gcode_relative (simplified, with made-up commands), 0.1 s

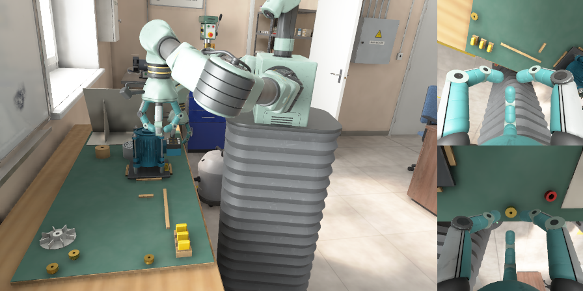R 423 -221 72, 0 0 -100, -25 -97 0, 37, tips 0 -27 146, 23 13 147, -23 13 146. L 369 330 300, 1 -1 -100, 94 -34 1, 23, tips 0 20 133, 17 -10 132, -17 -10 133. Base. Camera 177 1104 576, 4 -93 -36, -100 -7 6

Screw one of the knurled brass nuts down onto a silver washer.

T2 G91 G1 X-8.6 Y17.6 Z3.5 A0.0 B0.0 C0.0 S23.8
